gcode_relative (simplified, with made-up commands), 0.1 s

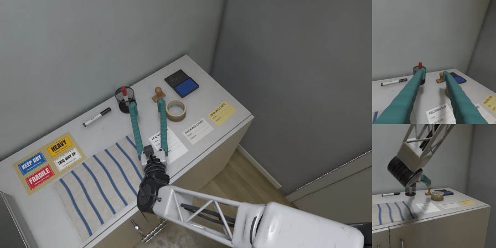R 1014 52 127, 83 -47 -31, -49 -87 0, 83. Camera 539 303 935, 34 -35 -87, -64 -76 5

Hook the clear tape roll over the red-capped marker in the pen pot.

G91 G1 X-17.0 Y-13.7 Z-2.6 A1.4 B2.2 C-0.2 S117.6
